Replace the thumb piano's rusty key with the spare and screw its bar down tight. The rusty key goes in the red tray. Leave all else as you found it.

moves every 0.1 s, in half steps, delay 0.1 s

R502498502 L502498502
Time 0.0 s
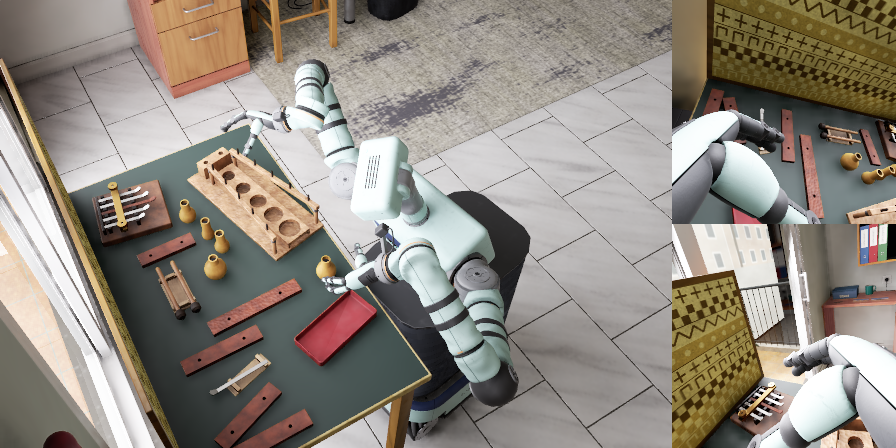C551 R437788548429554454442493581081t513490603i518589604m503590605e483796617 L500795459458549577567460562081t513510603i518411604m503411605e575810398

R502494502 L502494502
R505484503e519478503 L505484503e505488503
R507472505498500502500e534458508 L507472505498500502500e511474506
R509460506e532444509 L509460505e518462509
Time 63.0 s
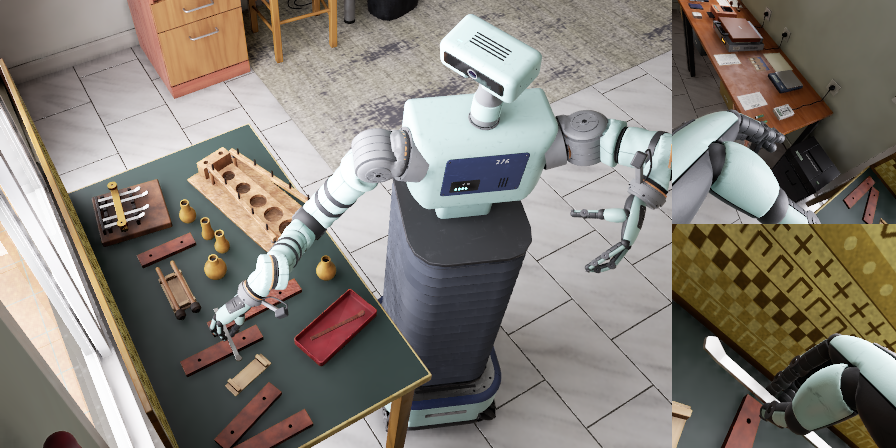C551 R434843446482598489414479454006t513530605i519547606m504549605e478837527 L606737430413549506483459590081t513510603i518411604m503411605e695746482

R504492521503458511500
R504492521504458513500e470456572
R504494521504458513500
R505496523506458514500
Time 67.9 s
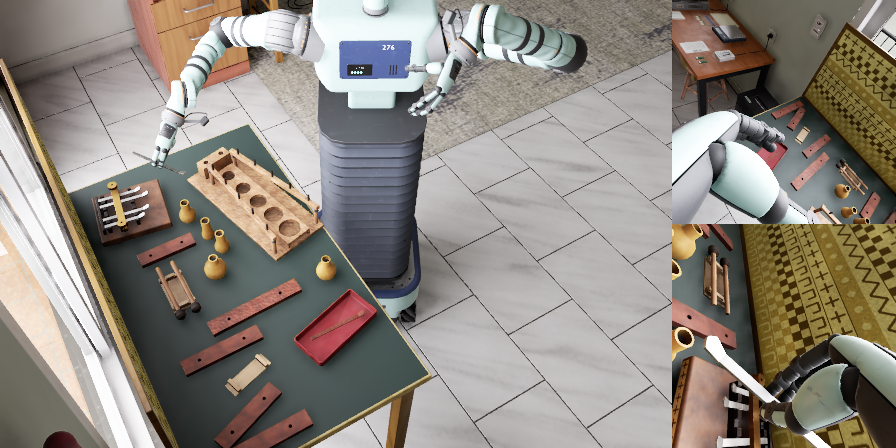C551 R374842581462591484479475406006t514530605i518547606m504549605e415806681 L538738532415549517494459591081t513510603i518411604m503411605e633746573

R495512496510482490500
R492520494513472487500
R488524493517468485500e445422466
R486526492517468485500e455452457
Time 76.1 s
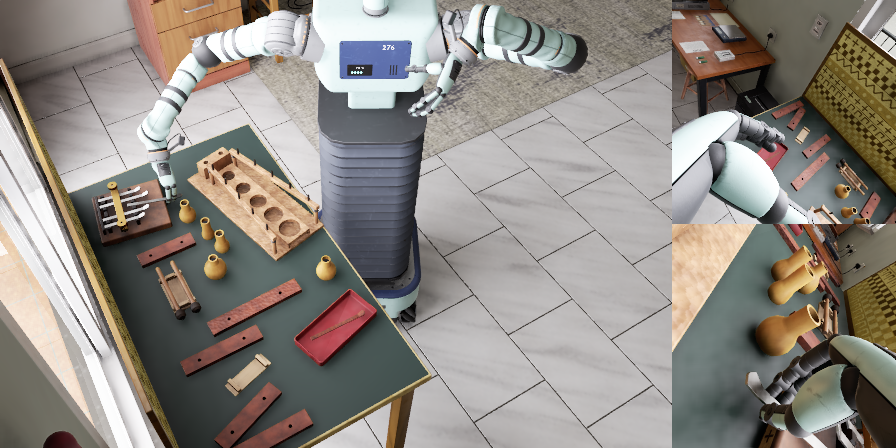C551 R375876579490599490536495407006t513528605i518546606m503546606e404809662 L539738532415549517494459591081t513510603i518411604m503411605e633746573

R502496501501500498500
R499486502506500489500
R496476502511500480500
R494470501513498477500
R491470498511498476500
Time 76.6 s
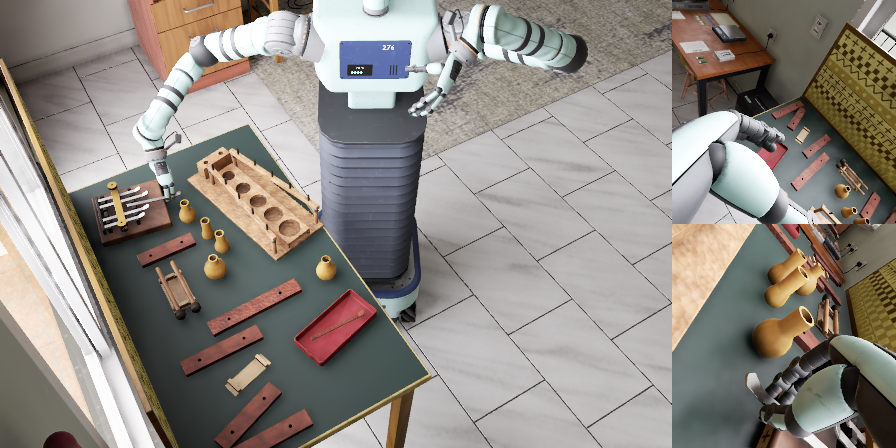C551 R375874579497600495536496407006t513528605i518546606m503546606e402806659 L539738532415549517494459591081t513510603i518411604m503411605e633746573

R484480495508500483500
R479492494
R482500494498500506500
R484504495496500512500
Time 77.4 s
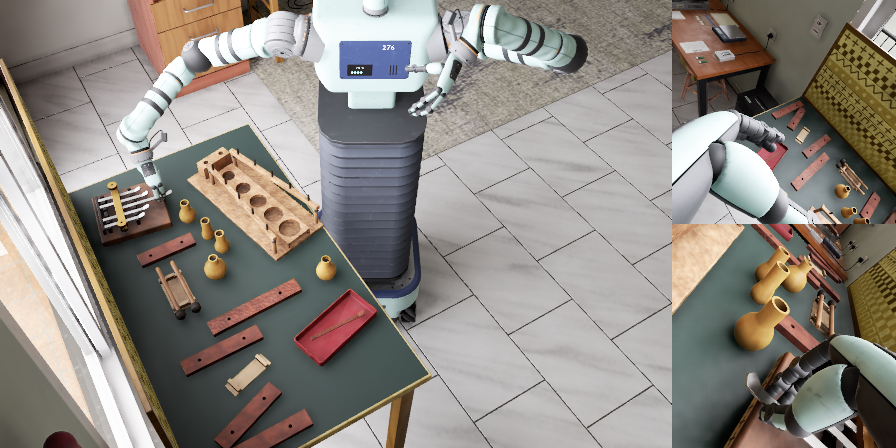C551 R369871577505600499537497407006t513528605i518546606m503546606e398805652 L539737532415549517494459591081t513510603i518411604m503411605e633746573

Rt501508498i499495498m501496498
Rt500503499i500498499m500499499
Rt500499500i500501500m500501500
Rt500499500i500502500m500501500
Rt500498500i500502500m500502500
Rt500498500i500503500m500503500
Rt500495500i500507500m500507500
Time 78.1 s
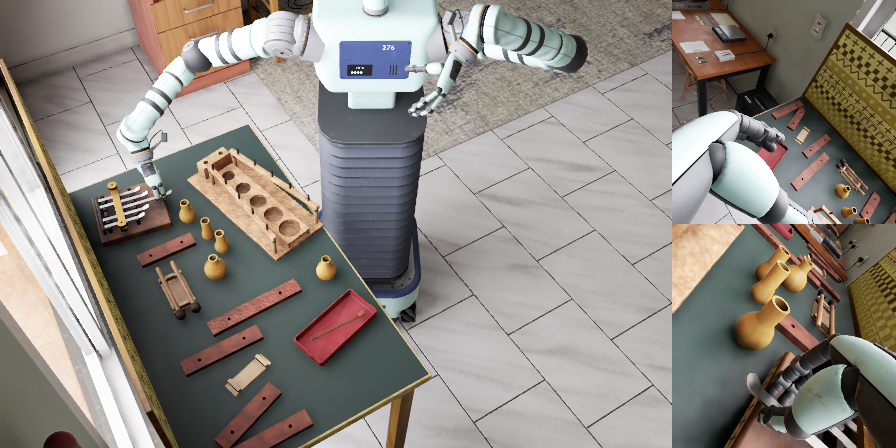C551 R369872577504600499537498407011t513525605i518549606m503549606e398805652 L538738532415549517494459591081t513510603i518411604m503411605e633746573

R502496501i500507500m500507500
Rt500499500
hold
R503496502499500502500
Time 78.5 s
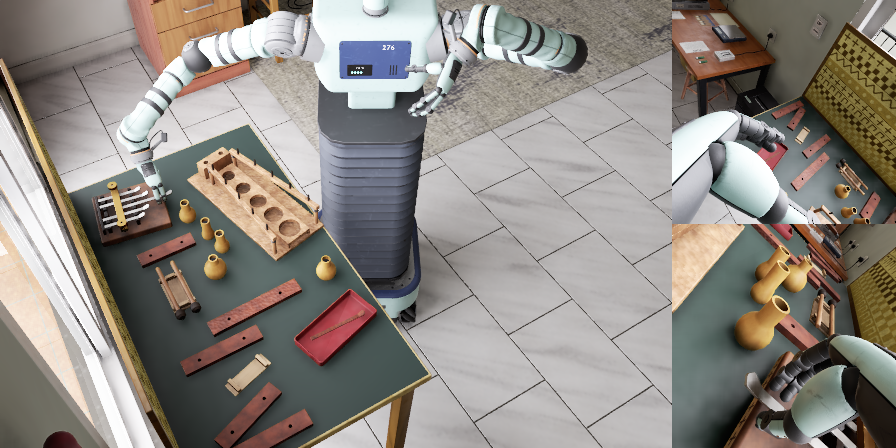C551 R369872577504600499537498407021t513522605i518555606m503555606e398805652 L538738532415549517494459591081t513510603i518411604m503411605e633746573

R511496506498500503500i499500500
R517496511499498504500
R517496511499498504500
R514496508498500503500
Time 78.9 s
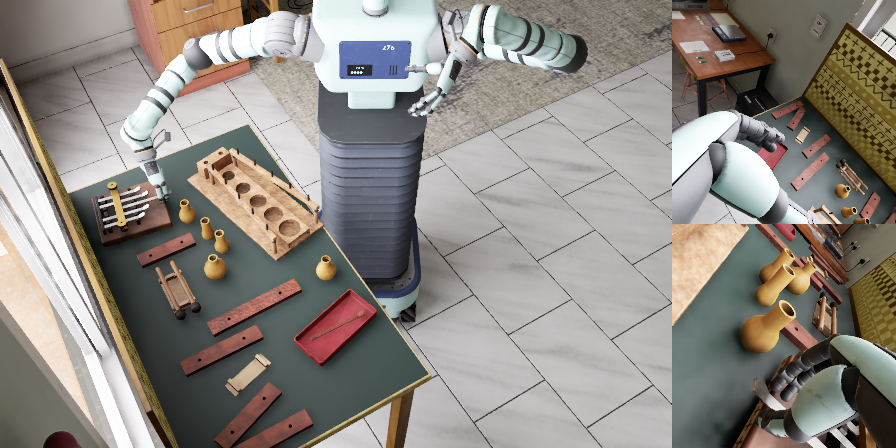C551 R372872578502600498537498407020t513523605i517555606m503556606e399805656 L538737532415549517494459591081t513510603i518411604m503411605e633746573

hold
R503496502
hold
hold
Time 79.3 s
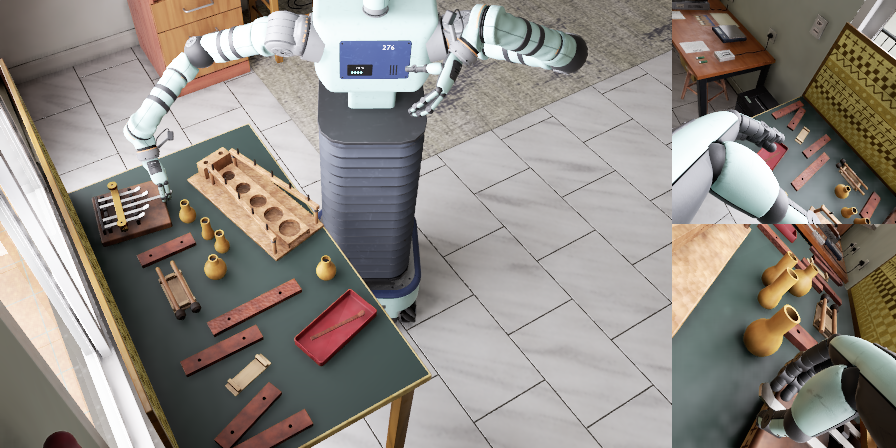C551 R372871578501600497537497407020t513523605i517555606m503556606e400805657 L538738532415549517494459591081t513510603i518411604m503411605e633746573

Rt500504500i500496500m500496500
Rt500506500i500494500m500494500
Rt500506500i500494500m500493500
Rt500506499i500493499m500493499
Rt500506499i500493499m500493499
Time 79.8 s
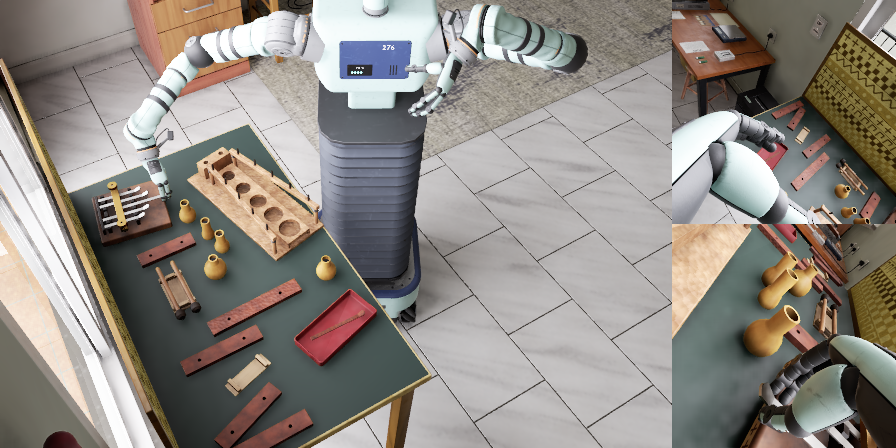C551 R372871578501600497537497407009t513528605i517550606m503550606e400805657 L539737532415549517494459591081t513510603i518411604m503411605e633746573

Rt500502499i500498499m500498499
Rt501507498i500497499m501498499
Rt501511496i500495498m501497498
hold
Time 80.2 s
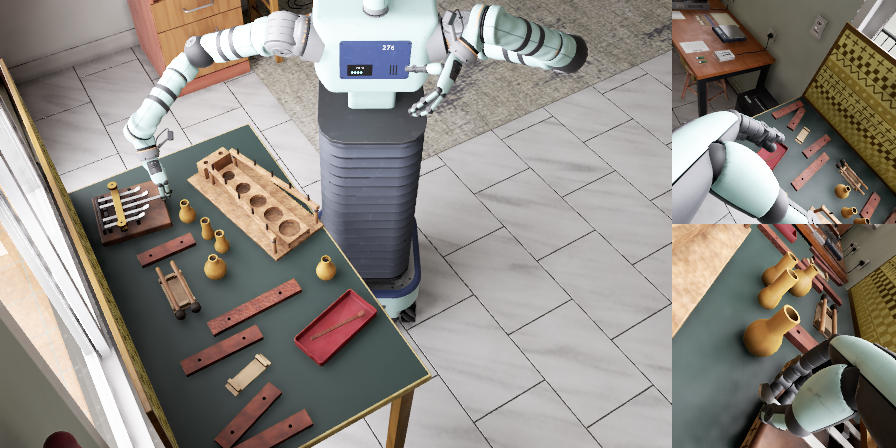C551 R372871578501600497537497407007t513528605i518548606m503548606e400805657 L538738532415549517494459591081t513510603i518411604m503411605e633746573

Rt501510497i500494498
hold
hold
R494496498
R485496493502502501500
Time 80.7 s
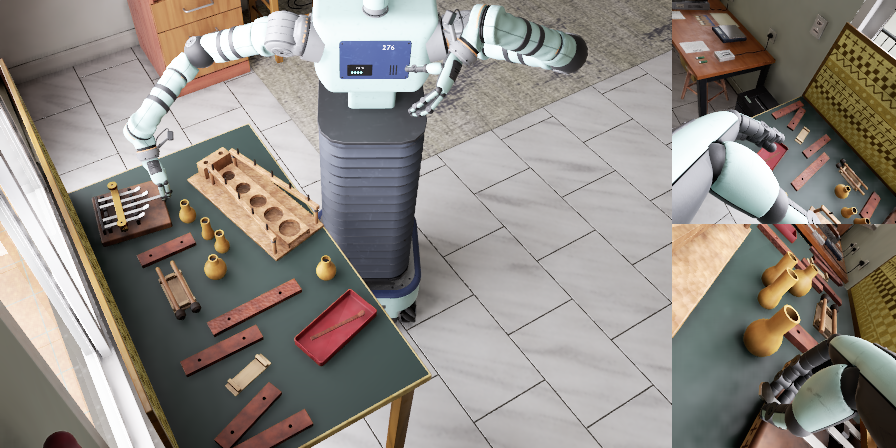C551 R372871578501600497537497407007t513529604i518548606m504548606e399805656 L539737532415549517494459591081t513510603i518411604m503411605e633746573

R480496489
R479496488500502503500
R481496492
R487496494500500503500
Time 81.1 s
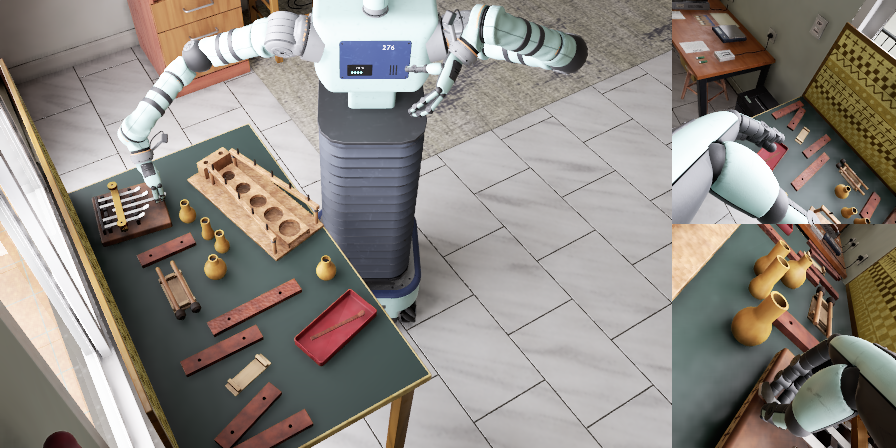C551 R367871576500600498536498407007t513529604i518548606m504548606e398805652 L538738532415549517494459591081t513510603i518411604m503411605e633746573

R494498498
hold
hold
R499496502
R496496502
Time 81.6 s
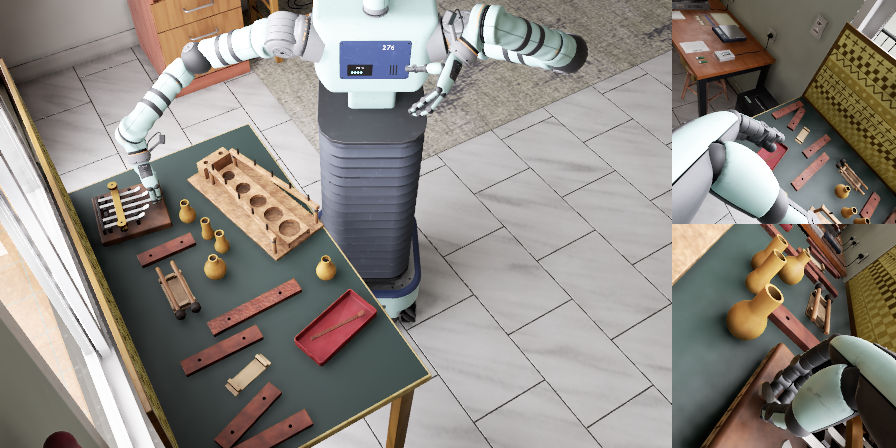C551 R366872575499600498536499407007t513529604i518548606m504548606e398806650 L539737532415549517494459591081t513510603i518411604m503411605e633746573

R496496502
hold
R497498500
R497498500
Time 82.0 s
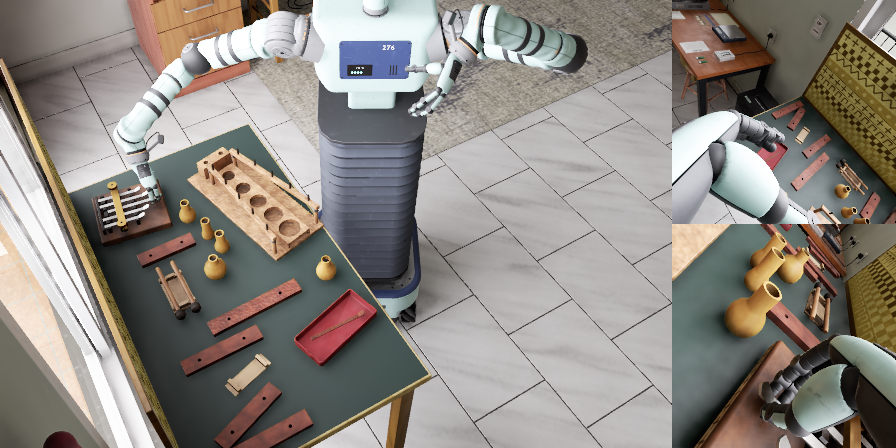C551 R365872575499600498536499407007t513529604i518548606m504548606e398806650 L538738532415549517494459591081t513510603i518411604m503411605e633746573

R497496500
R497496500
Rt502509497i499493497
hold
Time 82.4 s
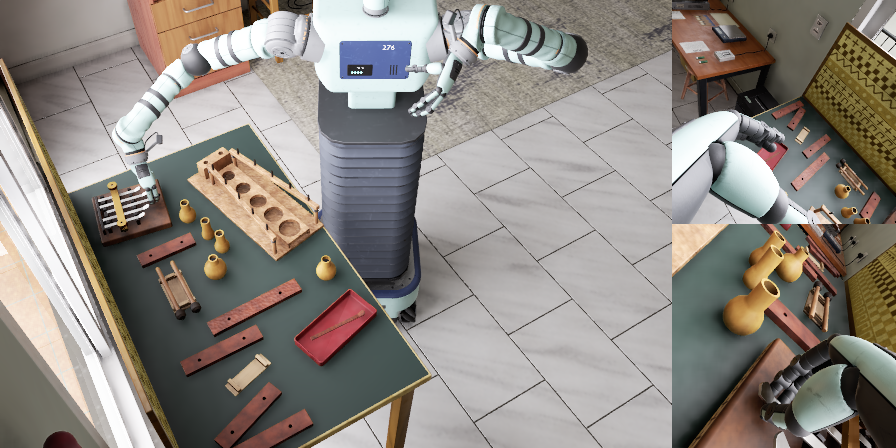C551 R364872575499600498536499407007t513529604i518548606m504548606e398806649 L539738532415549517494459591081t513510603i518411604m503411605e633746573

hold
Rt501507498i499496499m500497499
Rt500503500i500499500m500499500
Rt500499500i500501500m500501500
Rt500499500m500501500
Rt500498500i500502500m500502500
Rt500498500i500502500m500503500
Rt500495500i500506500m500507500
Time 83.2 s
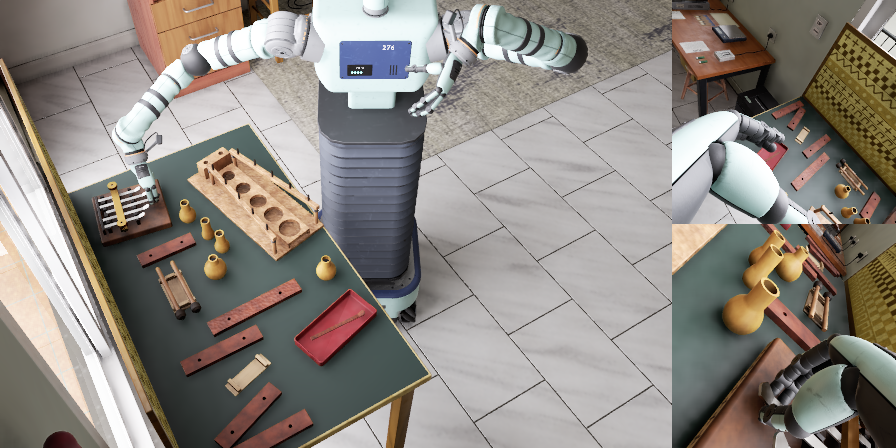C551 R364872575499600498536499407011t513527605i518550605m504550606e398806649 L538738532415549517494459591081t513510603i518411604m503411605e633746573

R502496501t500497500
hold
Rt500499500
R503496502499500502500m500500499
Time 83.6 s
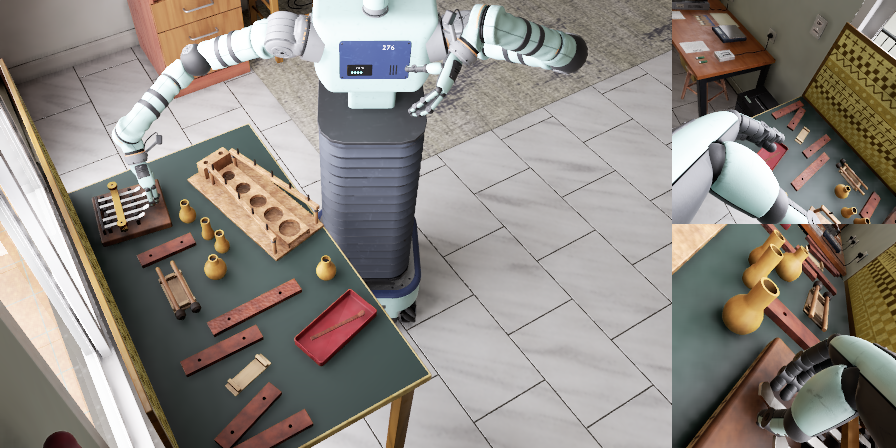C551 R364872575499600498536499407020t513524605i518555605m504556606e398806649 L538737532415549517494459591081t513510603i518411604m503411605e633746573

R515496507497500508500
R528494512495500516500
R541492520494500523500e513482561
R545490523492498527500e516480564
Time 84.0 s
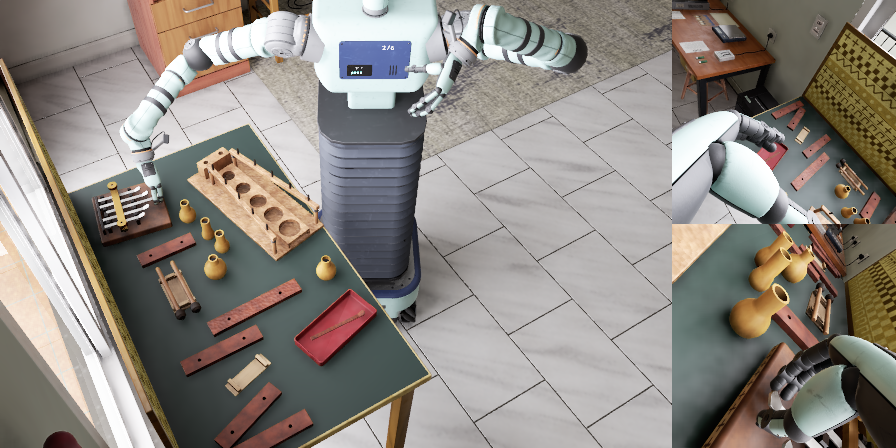C551 R369871577488599496536500407020t513523605i518555605m504556605e400804658 L538737532415549517494459591081t513510603i518411604m503411605e633746573

R536492529489498527500
R519494531489500527500
R504496521491500521500
R493496509494500511500
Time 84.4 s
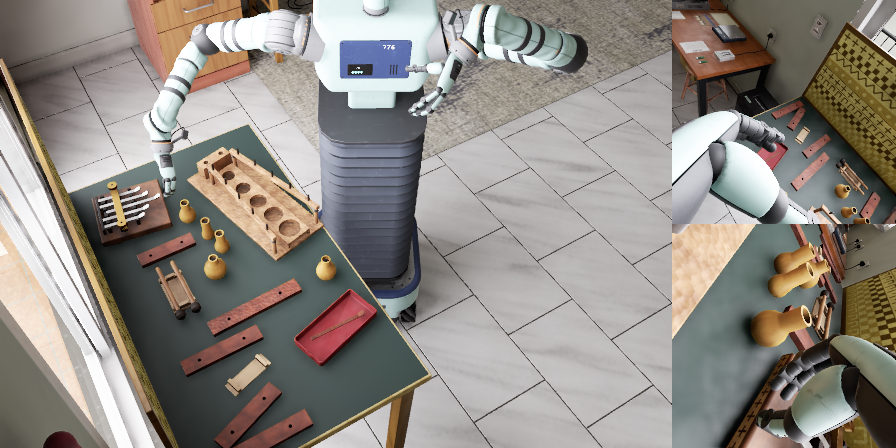C551 R373870582469594488537500407020t513523605i518555605m504556605e405803669 L539738532415549517494459591081t513510603i518411604m503411605e633746573

R488496503
R487498497
R488498496
R490496497
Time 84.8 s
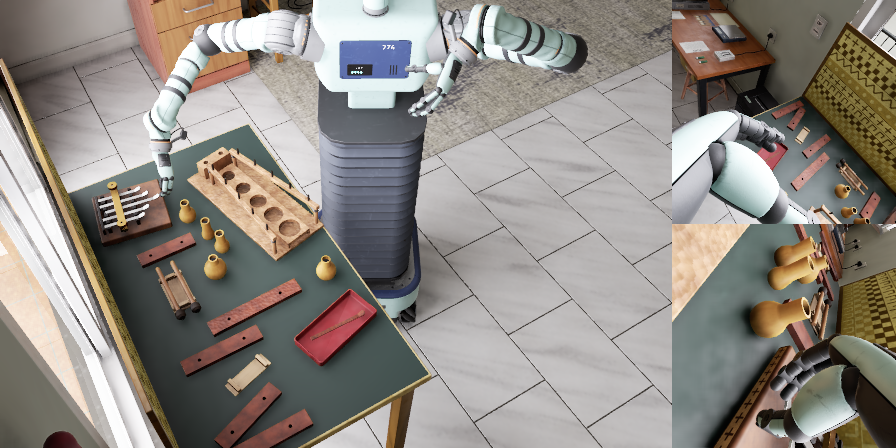C551 R370870582468594487537500407020t513523605i518555605m504556605e405803669 L538738532415549517494459591081t513510603i518411604m503411605e633746573

R490496497
R490496497
hold
hold
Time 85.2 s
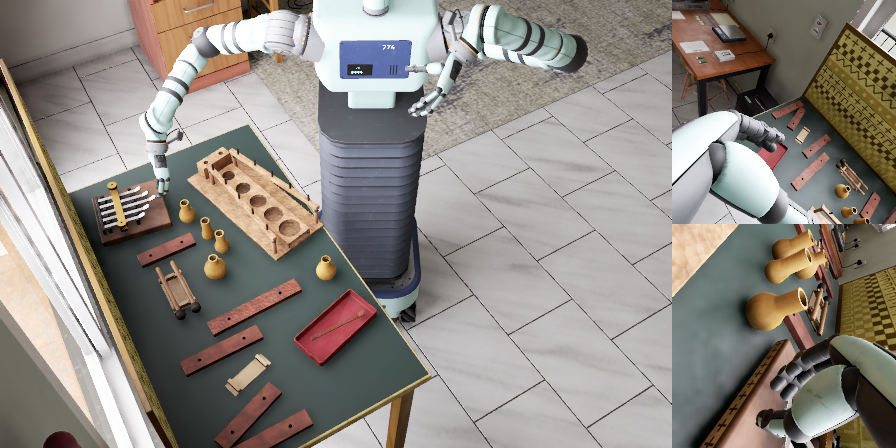C551 R368870581468594487537500407020t513523605i518555605m504556605e404804667 L539738532415549517494459591081t513510603i518411604m503411605e633746573

hold
R509478505t500495500i500505500m500506501
R512460507t500492500i500509500m500510501
R489446507499508494500m500508500
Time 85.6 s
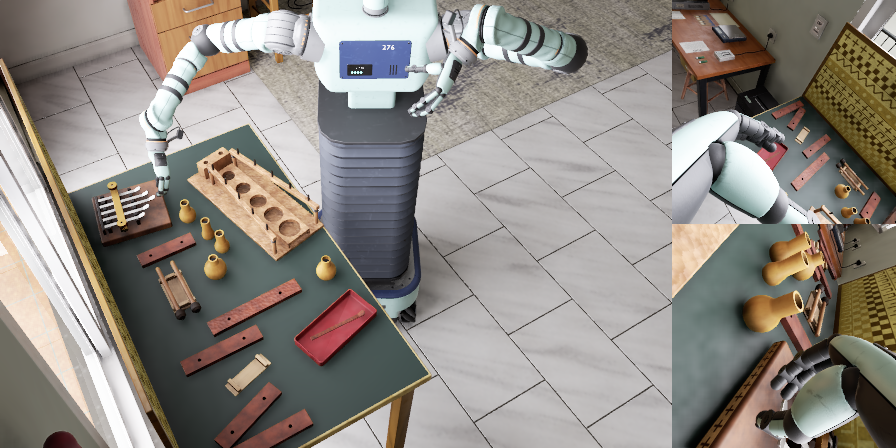C551 R369866581468594487536500407029t513519605i518560605m504561606e403801669 L538738532415549517494459591081t513510603i518411604m503411605e633746573

R458442505500516487500t500495500m500504500
R423462503502526478500
R399486502502536471500
R391500503504540470500
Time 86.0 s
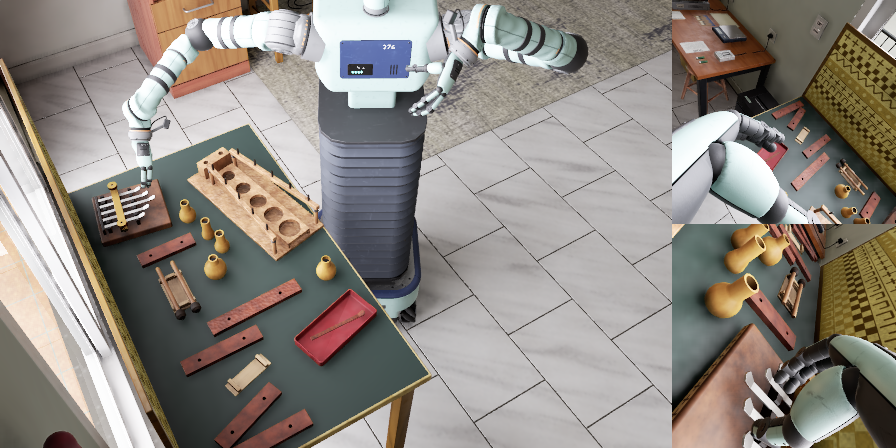C551 R354859582482598493518496402038t513515605i518564605m504565606e399797662 L539738532415549516494460591081t513510603i518411604m503411605e633746573

R392500504504538472500
R411498503506532479500
R435496505507526485500
R466496504503516492500
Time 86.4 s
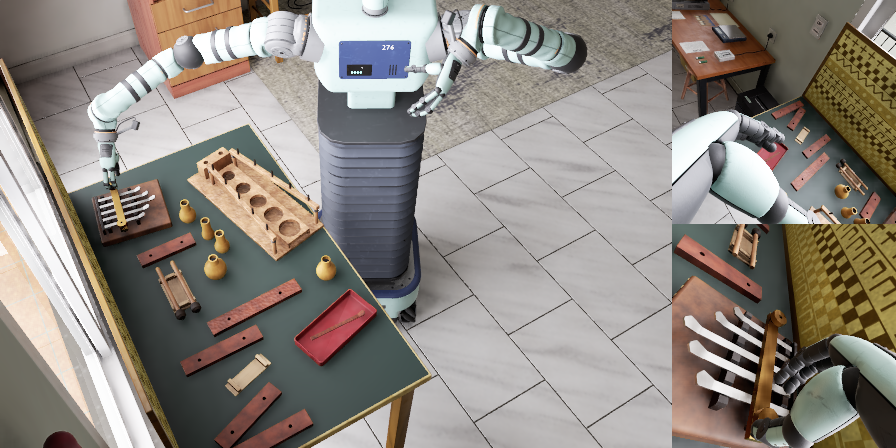C551 R335860583499600499493499400038t513515605i518564605m504565606e394798644 L538738532415549516494459591081t513510603i518411604m503411605e633746573

R490496503
R500498503502500501500
hold
hold
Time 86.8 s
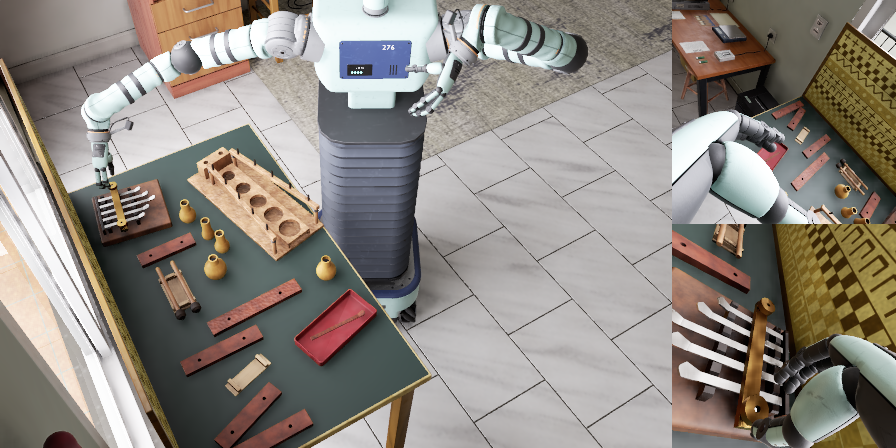C551 R333860583500600500491500400038t513515605i518564605m504565606e393798642 L539737532415549516494459591081t513510603i518411604m503411605e633746573

R502514501
R503528502
R503528502
R502520501
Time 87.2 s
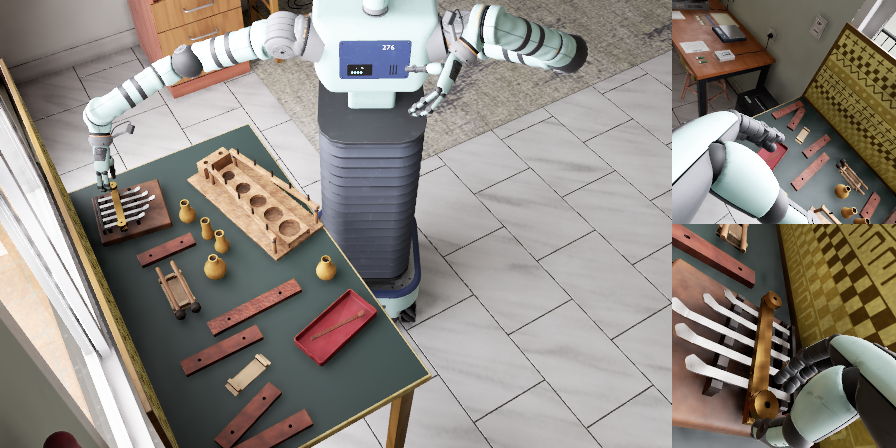C551 R333865583500600500491500400038t513515605i518564605m504565606e394801640 L538738532415549517494459591081t513510603i518411604m503411605e633746573

R503510502
R503500502
hold
hold
hold
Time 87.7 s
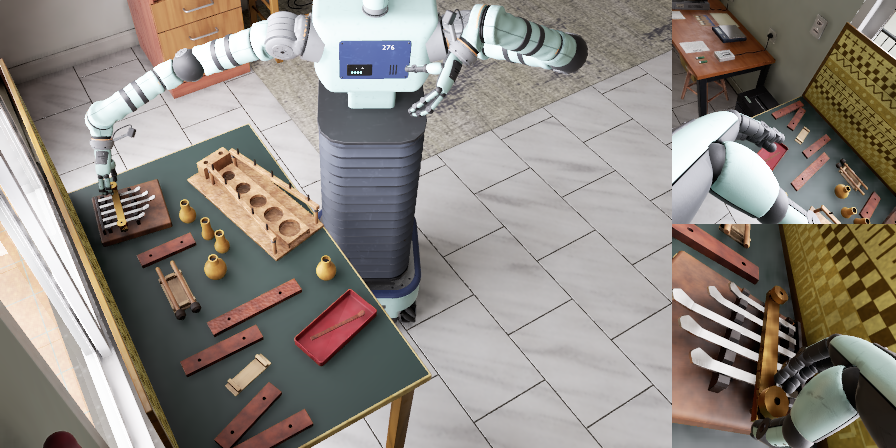C551 R333867583500600500491500400038t513515605i518564605m504565606e394802639 L539737532415549517494459591081t513510603i518411604m503411605e633746573

Rt500505500i500497500m500497500
Rt500507500i500495500m500494500
Rt500507500i500495500
Rt500506500i500495500m500494500
Rt500505500i500495500m500494500
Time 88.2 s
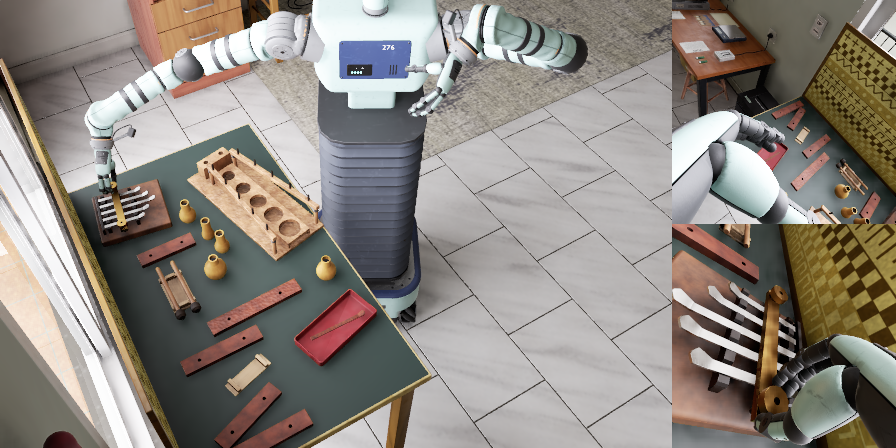C551 R333867583500600500491500400026t513521605i518559605m504559606e394802639 L538737532415549517494459591081t513510603i518411604m503411605e633746573

Rt500500499i500495500m500494500
R502496501i500494500m500494500
Rt500508498i500497499m500498499
Rt501518495i499492497m500497497
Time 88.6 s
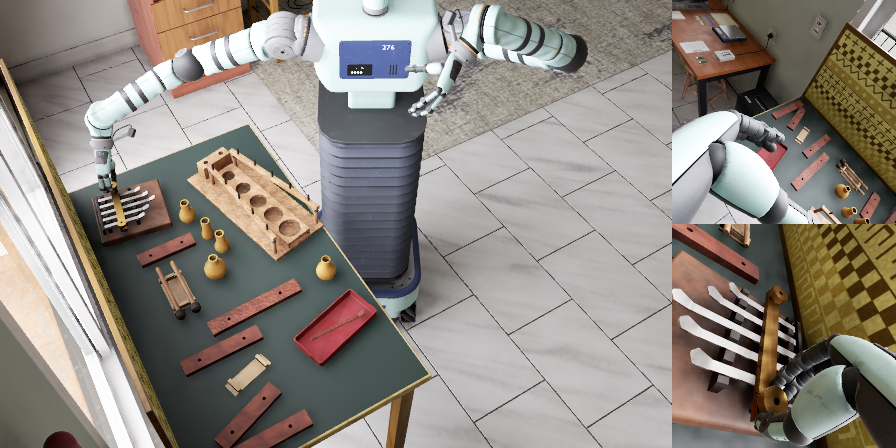C551 R333867583500600500491500400022t513520604i518555606m504554606e394802639 L538738532415549517494459591081t513510603i518411604m503411605e633746573

Rt502527491i499487495m500494496
Rt503527491i499485495m500493497
Rt502525491m500492497
hold
hold
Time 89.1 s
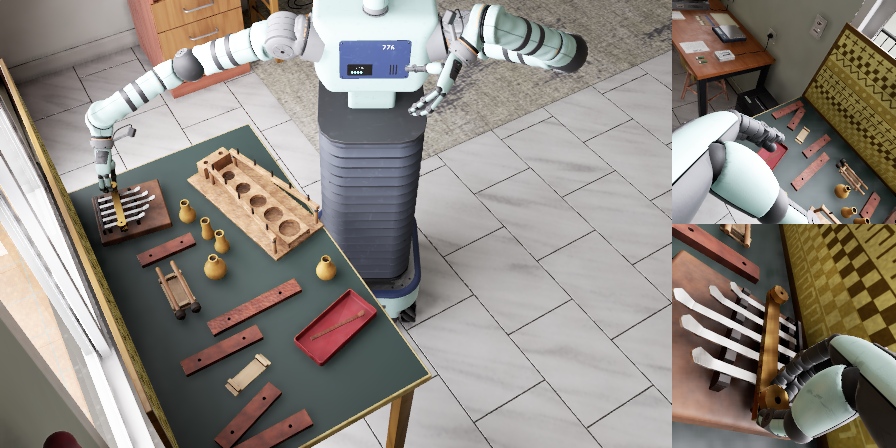C551 R333867583500600500491500400019t513524604i518556605m503555605e395803639 L539737532415549517494460591081t513510603i518411604m503411605e633746573

R499494502502542501500
R497494500502580501500e494448572
R502494501497578500500
R504494501497562500500e481418505
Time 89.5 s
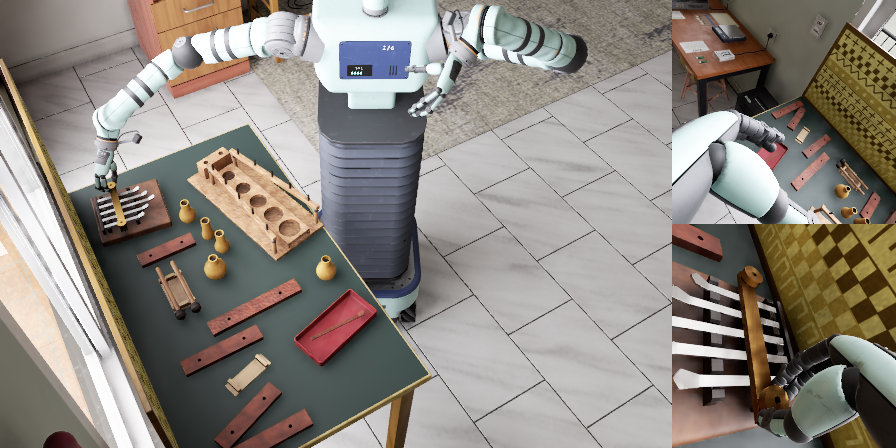C551 R333867583500600501450501413019t513524604i518556605m503555605e393794648 L539738532415549517494459591081t513510603i518411604m503411605e633746573

R504494501497554500500
R506496502498552499500
R506496502500552497500e494472482
R505494504500554500500
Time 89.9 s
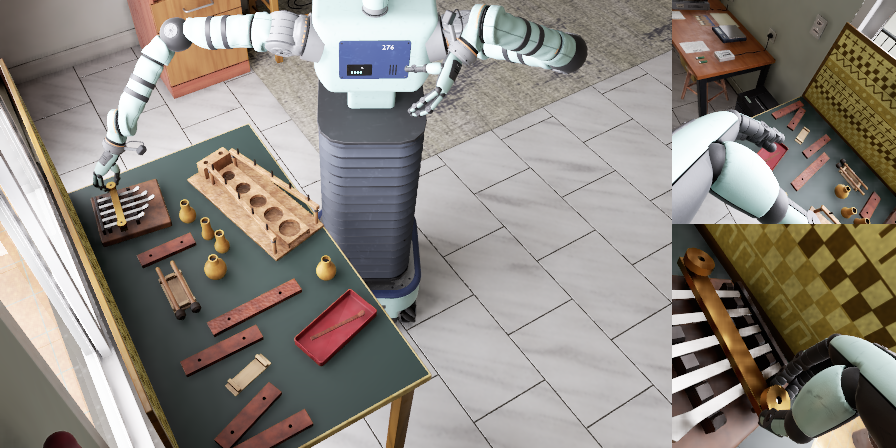C551 R333867583500600501424500435019t511525604i518556605m503556605e390780643 L538738532415549517494459591081t513510603i518411604m503411605e633746573

R502494504499558502500
R502494504499570502500
R502494504500586500500t505523492i499484494
R502494504500596500500
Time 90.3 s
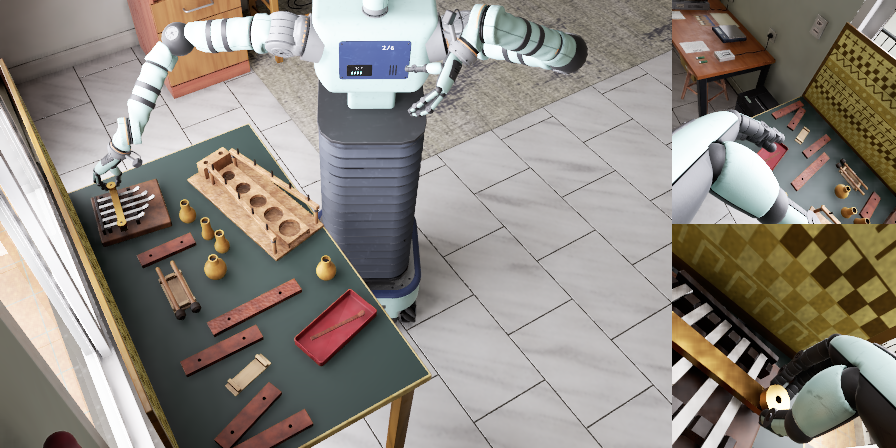C551 R333867583500600500401500487019t512525604i518556606m503555605e390786642 L538737532415549516494460591081t513510603i518411604m503411605e633746573

R503494502500598500500
R503494502500596500500
R503494502500596500500
R505494504500596500500
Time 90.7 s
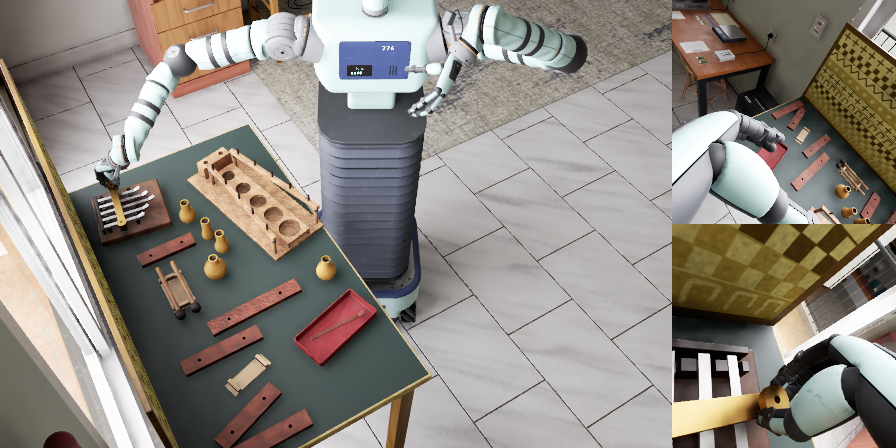C551 R333867583500600500418500557019t513524605i518556605m503555605e392796629 L538738532415549517494459591081t513510603i518411604m503411605e633746573

R505494504500594500500
R506494502502564501500
R506494502502524501500
hold
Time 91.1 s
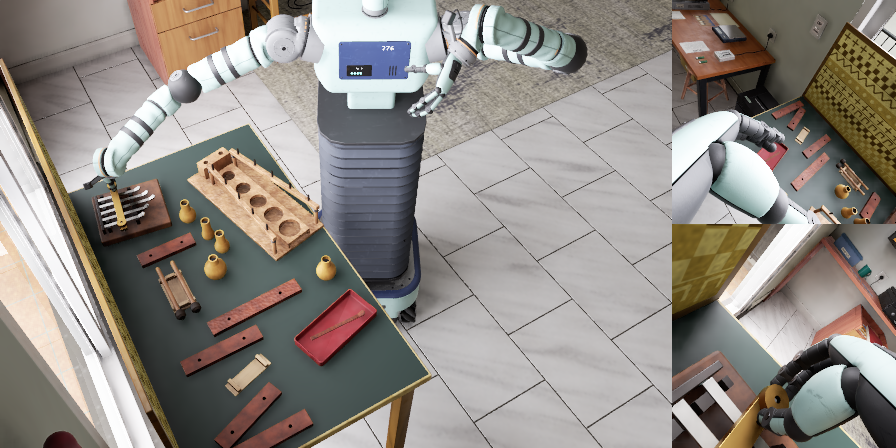C551 R333867583500600500452500588019t513524605i518556605m503555605e395801614 L538738532415549517494459591081t513510603i518411604m503411605e633746573

hold
Rt502520493i499486496m501493498
Rt501509498i499494499m500497499
Rt500499500i500501500m500501500
hold
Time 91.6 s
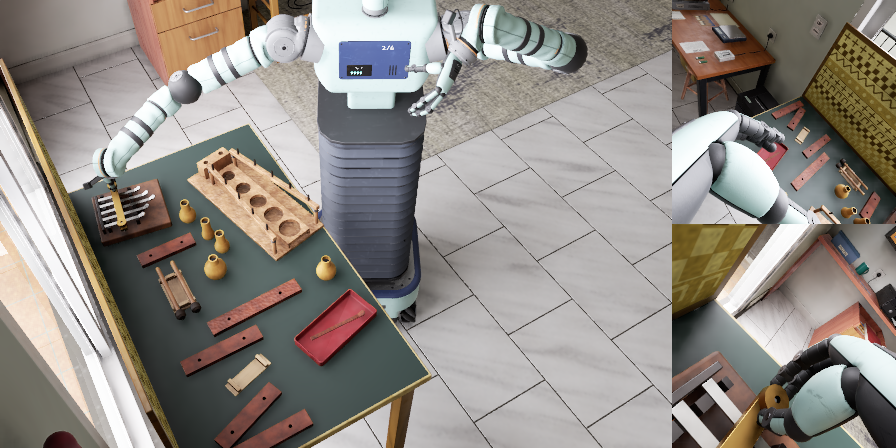C551 R333867583500600500452500588020t513524605i518557606m503556606e395801614 L538737532415549517494459591081t513510603i518411604m503411605e633746573

Rt500498500i500501500m500501500
Rt500498500i500501500m500502500
Rt500495500i500504500m500504500
Rt500492499i500509499m500507499
Rt500493500i499507500
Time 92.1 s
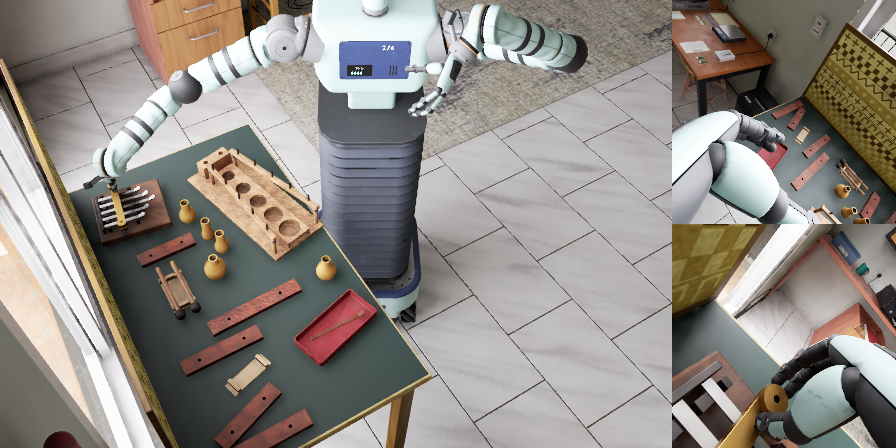C551 R333867583500600500452500588028t513520605i518561606m503559606e395801614 L539738532415549517494459591081t513510603i518411604m503411605e633746573

Rt500496500i499503500
Ri500499500m501501500
Ri500498500
hold
R502496504
R499496507500498500500
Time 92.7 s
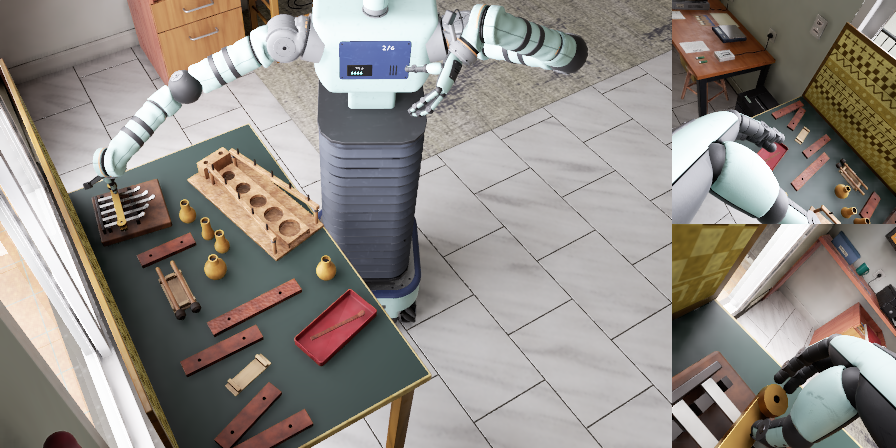C551 R333867583500600500452500588038t512514605i518564605m504564605e395801614 L538738532415549517494459591081t513510603i518411604m503411605e633746573

R498494506500468500500
R499494504500430500500
R502496504500412500500
R505496504500406500500
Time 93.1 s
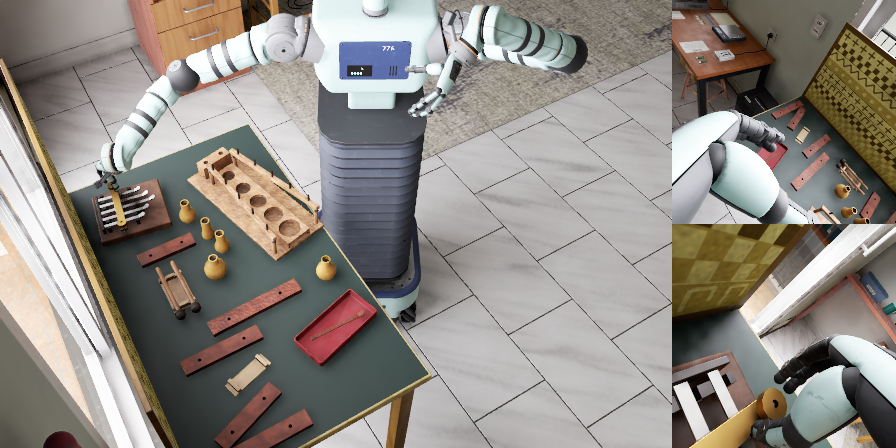C551 R333867584499600501420499560038t512514605i518564605m504564605e392797628 L538737532415549517494459591081t513510603i518411604m503411605e633746573

R503496502498404499500
R502496501498404499500
R502496501498404499500
R502496501498406499500
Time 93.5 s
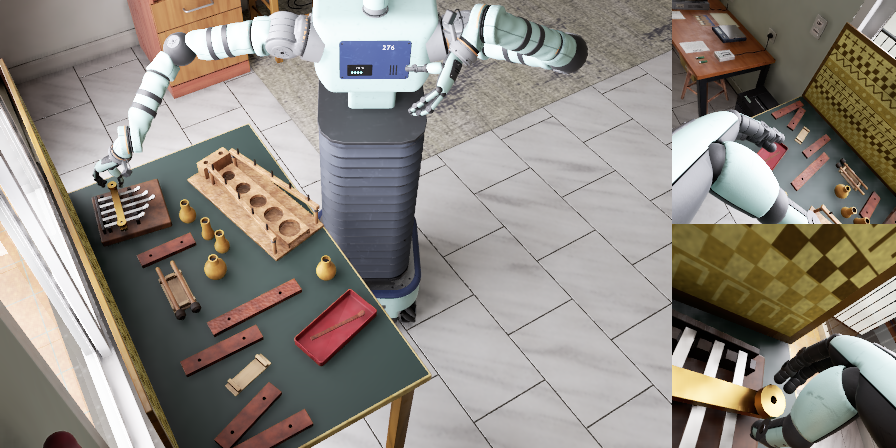C551 R333867584500600500400500492038t512514605i518564605m504564605e390787642 L539737532415549517494459591081t513510603i518411604m503411605e633746573

R502496501500418500500
R502494501500432500500e496466502
R502496501498440499500
R499494502497446500500
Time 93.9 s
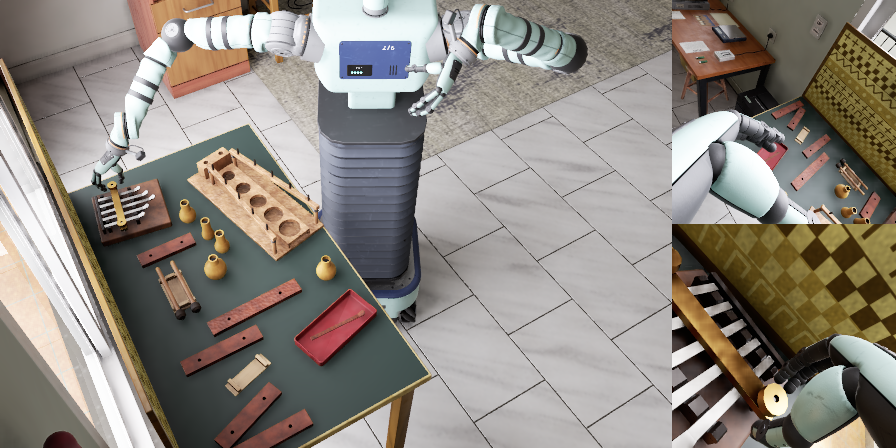C551 R333867584501600501419501441038t512514605i518564605m504564605e390780644 L538738532415549517494459591081t513510603i518411604m503411605e633746573

R497494500499448502500e508540522
R499494502499448502500e520586539
R502496504500448500500
R503498505500464500500
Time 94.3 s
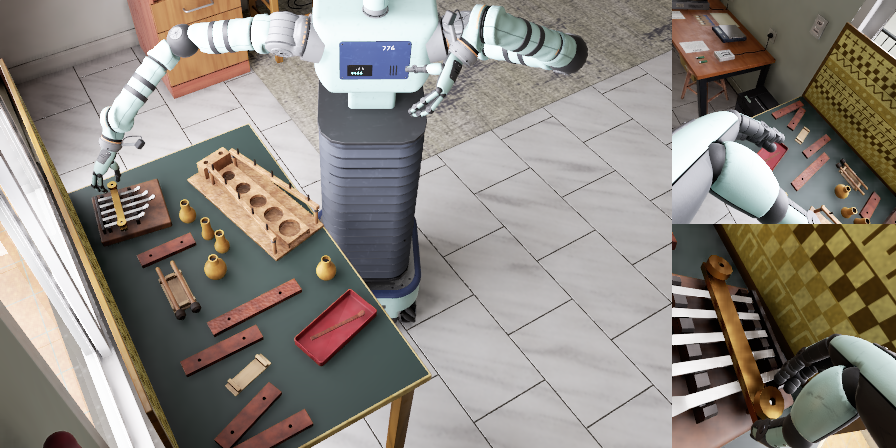C551 R332866584500600500447500415038t512514605i518564605m504564605e393793649 L538737532415549517494460591081t513510603i518411604m503411605e633746573

hold
hold
hold
R504496498t500502500i500498500m500499501
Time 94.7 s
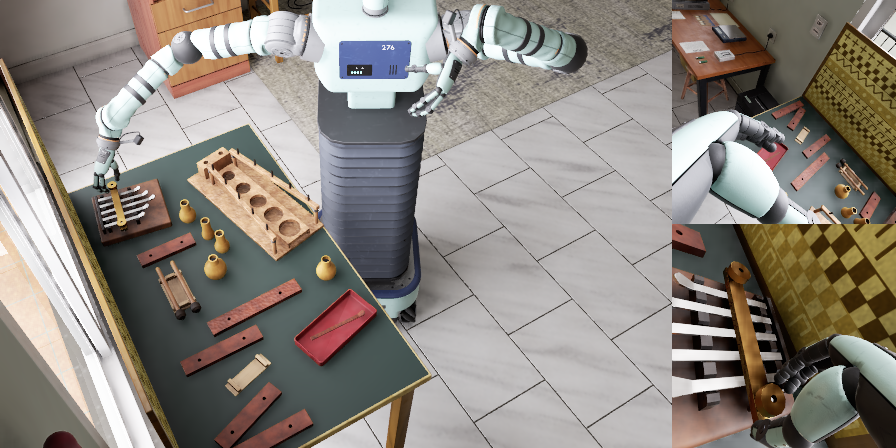C551 R333866584500600500453500412038t512514605i518564605m504564605e393795649 L539738532415549517494459591081t513510603i518411604m503411605e633746573

R504496498t500505500i500495500m500496501
R503496500t500505500i500494500m500495500
Rt500505500i500494500m500494500
Rt500505500i500494500m500494500
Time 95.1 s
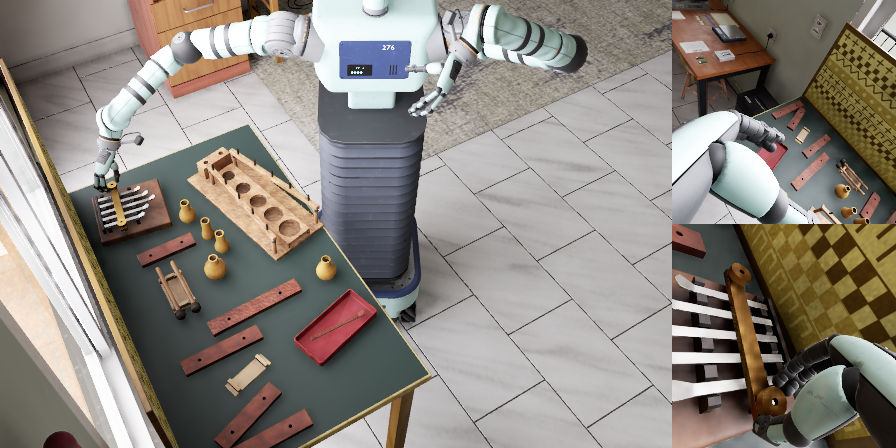C551 R333866583500600500453500412028t513519605i518558606m504559605e393795648 L538737532415549517494459591081t513510603i518411604m503411605e633746573

Rt500505500i500494500m500495500
Rt500500499i500494500m500494500
Ri500499500m500494500
Rt500503499i500497499m500499499
R503498502t501513497i500492497m500498498
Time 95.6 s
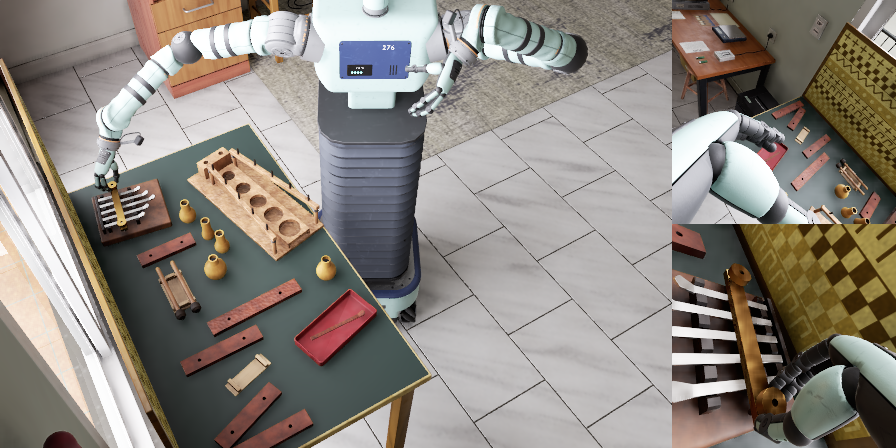C551 R333866583500600500453500412023t512519604i518555606m504553606e393795648 L538738532415549517494459591081t513510603i518411604m503411605e633746573

Rt502520495i499487496m500496497
Rt502520495m500495498
R502496501499504502500i499487496
R502496501500526500500m500494498e495474503
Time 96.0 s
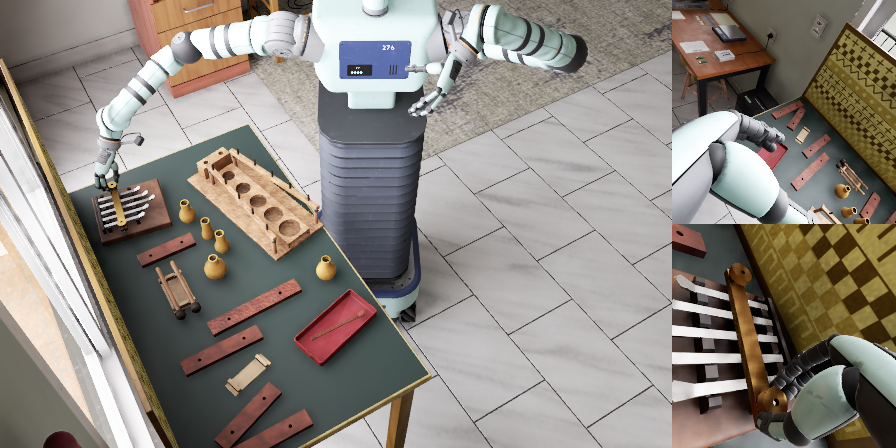C551 R333867583500600500453500412020t513522604i518554606m503553605e393795648 L538737532415549517494459591081t513510603i518411604m503411605e633746573

R500496503500550500500t502520494
R503496502500560500500t503521494i499486495e486438486
R503496502498560499500t504522493i499485495m500493498
R500496503497556500500t505523492i499484494m501492497
